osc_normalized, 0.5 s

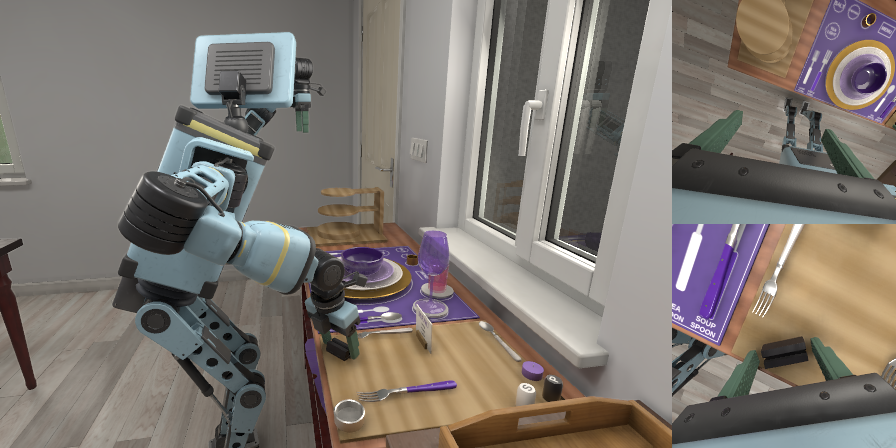R 283 -468 29, 22 14 -96, 52 -85 0, 73. L 354 246 470, 0 0 -100, 0 -100 0, 110. Base. Camera 79 -1151 524, 27 92 -29, 96 -28 -1

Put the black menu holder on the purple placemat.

[-0.002, 0.001, -0.010, 0.000, 0.000, 0.000, 0.17, 0.000, 0.000, 0.000, 0.000, 0.000, 0.000, -1.00, 0.000, 0.000, 0.000]
